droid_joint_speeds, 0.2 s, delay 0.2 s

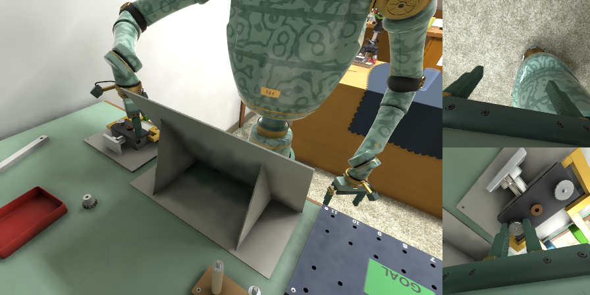R joints 37 62 -54 110 91 -98 -72, 382 -337 867, 0 0 -100, -60 -80 0, 24. L joints -33 25 -12 86 30 -52 57, 79 334 587, 0 0 -100, 51 -86 0, 110. Torso joints 382. Base. Camera 812 156 1277, -72 -34 -61, -45 89 4

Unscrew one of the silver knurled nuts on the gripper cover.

[0.01, 0.00, -0.01, 0.02, -0.01, -0.01, -2.04, 1.00, 0.00, 0.00, 0.00, 0.00, 0.00, 0.01, 0.00, 0.00, 0.000, 0.000, 0.000, 0.00]
